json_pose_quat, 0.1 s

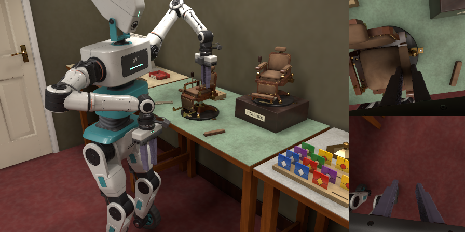R 406 -303 53, 0 0 -100, -8 -100 0, 40. L 351 331 185, 1 0 -100, 92 -40 0, 19. Base. Camera 1087 -1219 753, -48 78 -40, 86 51 -4
{"right": {"position": [0.406, -0.303, 0.053], "rotation": [0.001, -0.999, 0.038, 0.002], "gripper": 0.040}, "left": {"position": [0.351, 0.331, 0.185], "rotation": [0.001, 0.836, 0.548, 0.003], "gripper": 0.019}, "base": [0.000, 0.000, 0.000]}

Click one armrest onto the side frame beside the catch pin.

{"left": {"position": [0.352, 0.331, 0.185], "rotation": [0.002, 0.836, 0.548, 0.003], "gripper": 0.037}}
